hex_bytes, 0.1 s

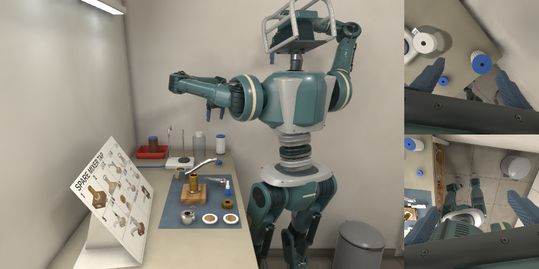R 411 37 1348, 0 100 0, 95 0 32, 110. L 67 345 1409, -11 98 17, 82 0 57, 84. Base. Camera 570, -1 30 95, 100 2 0

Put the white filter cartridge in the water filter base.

8008008008008008000007B08658777D58018E439D800800800
